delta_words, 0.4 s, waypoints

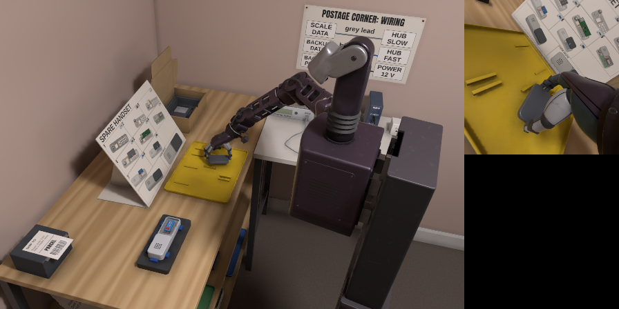R -17 970 1258, 0 100 0, -100 0 -6, 74, tips 13 -3 104, 20 84 105, 5 84 105, -9 35 53, -18 33 48. Base. Camera 1003, 2 60 80, 100 -4 0

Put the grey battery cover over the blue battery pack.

R left 15 near 36 ccw 11 close 15t500505501i500497501m500498500r500500500l500500500 B500500500
